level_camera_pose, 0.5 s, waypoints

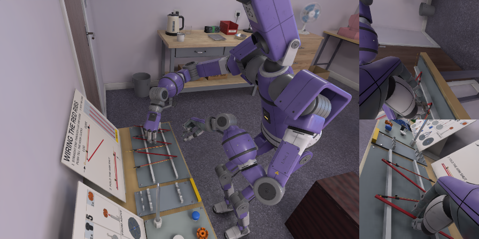R -79 687 744, -3 100 -8, -22 -9 -97, 2, tips 14 38 124, 23 53 126, 6 55 125, -10 43 56. L 67 645 732, -69 69 -21, 29 0 -96, 5, tips 15 -32 124, 16 -61 126, 6 -44 74, -10 -40 66. Base. Camera 710, 4 60 80, 100 -7 0
R480672436497600492478491403002t500500500i500500500m500500500r500500500 L517661433431569479529500404005t500500500i500500500m500500500r500500500 B500500500

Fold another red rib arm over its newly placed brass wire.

R480671436498600492478491403015t501493500i500510500m500508500r500498505 L507662462432569477531499405006t500501500m500500499
